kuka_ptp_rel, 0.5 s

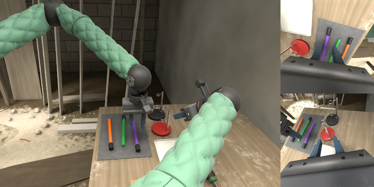R joints 89 12 -84 53 131 -77 107, 969 123 145, -25 70 -67, 94 33 0, 37. L joints 120 33 -126 100 112 -69 140, 798 145 96, 0 0 -100, -99 11 0, 34. Torso joints 537. Camera 663 -417 560, 22 85 -48, 97 -23 3

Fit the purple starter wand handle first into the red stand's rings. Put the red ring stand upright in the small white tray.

R: PTP_REL {A1 -1.69, A2 -2.25, A3 -1.77, A4 0.79, A5 -0.33, A6 4.02, A7 0.37}
R: GRIP(35.9)
L: PTP_REL {A1 -4.19, A2 -0.02, A3 -0.35, A4 0.06, A5 -3.84, A6 2.66, A7 1.43}
SET_torso({t1 1.9})
